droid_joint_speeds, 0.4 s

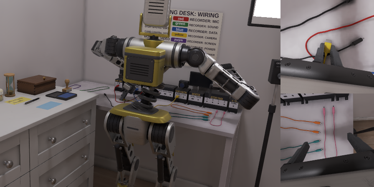R joints -8 58 6 132 53 -82 23, 384 -321 882, 46 8 -88, 17 -99 0, 110. L joints 79 46 -113 97 63 -82 152, 414 319 756, -1 43 -90, 100 3 0, 18. Torso joints 388. Base. Camera -1416 -510 1346, 90 35 -26, 38 -92 8

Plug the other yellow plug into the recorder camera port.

[0.00, 0.00, 0.00, 0.00, 0.00, 0.00, 0.00, 0.00, 0.00, -0.07, 0.02, 0.03, 0.00, -0.05, 0.04, 1.00, 0.000, 0.000, 0.000, 0.000]
